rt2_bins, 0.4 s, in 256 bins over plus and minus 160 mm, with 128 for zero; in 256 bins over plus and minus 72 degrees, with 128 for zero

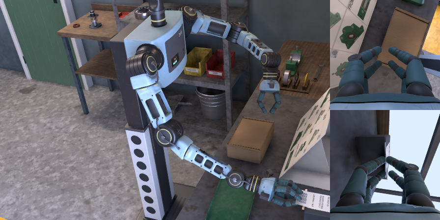R 678 -356 77, 99 0 -17, 17 0 99, 0, tips 18 -5 131, 19 10 131, -19 15 131, -19 -5 131. L 497 52 149, 6 -50 -86, -96 -26 8, 13, tips 18 15 131, 19 -15 131, -19 -15 131, -19 15 131. Base. Camera 763 -1393 1160, -39 74 -55, 91 39 -13

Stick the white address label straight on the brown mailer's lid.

0 129 128 142 128 130 128 255 128 137 122 128 114 120 128 111 122 128 140 120 125 124 121 137 122 121 223 128 128 128 128 128 128 128 128 128 128 128 128 128 128 128
